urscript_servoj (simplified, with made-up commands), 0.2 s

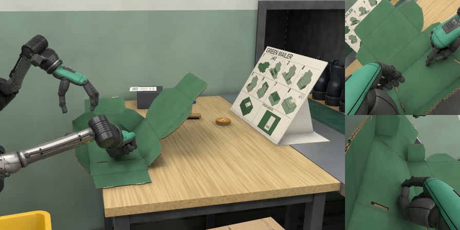R joints 7 21 -6 103 64 -63 -66, 478 -134 742, 27 22 -94, 38 87 31, 0, tips 33 78 95, 29 110 122, 6 40 64, -10 38 59, -22 38 55. L joints 23 20 -44 137 2 -99 37, 384 22 877, 6 -2 -100, -97 24 -6, 69, tips 15 -5 124, 21 -89 125, 4 -89 125, -12 -90 122, -28 -91 108. Torso joints 227. Base. Camera 231 -1189 1211, 34 89 -29, 93 -36 0
right: servoj([0.1254, 0.3579, -0.0976, 1.8026, 1.1216, -1.0971, -1.1496])
right: rq_move(255)
right: set_thumb([0.033, 0.078, 0.095])
right: set_index([0.029, 0.110, 0.122])
right: set_middle([0.006, 0.040, 0.064])
right: set_ring([-0.010, 0.038, 0.059])
right: set_little([-0.022, 0.038, 0.055])
left: servoj([0.4042, 0.3425, -0.7744, 2.3891, 0.0316, -1.7338, 0.6497])
left: rq_move(71)
left: set_thumb([0.015, -0.005, 0.124])
left: set_index([0.021, -0.089, 0.125])
left: set_middle([0.004, -0.089, 0.125])
left: set_ring([-0.012, -0.090, 0.122])
left: set_little([-0.028, -0.091, 0.108])
set_torso([0.227])
set_base([0.000, 0.000, 0.0000])

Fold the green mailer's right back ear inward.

right: servoj([0.1302, 0.3600, -0.1079, 1.7971, 1.0986, -1.0999, -1.1393])
right: set_thumb([0.033, 0.078, 0.094])
right: set_index([0.029, 0.102, 0.124])
right: set_middle([0.005, 0.040, 0.064])
right: set_ring([-0.010, 0.037, 0.059])
left: servoj([0.3450, 0.3689, -0.8228, 2.3173, -0.0155, -1.6043, 0.6701])
left: rq_move(11)
left: set_thumb([0.015, 0.008, 0.124])
left: set_index([0.021, -0.102, 0.125])
left: set_middle([0.004, -0.102, 0.125])
left: set_ring([-0.012, -0.102, 0.121])
left: set_little([-0.028, -0.101, 0.104])
set_base([0.000, 0.000, 0.0003])
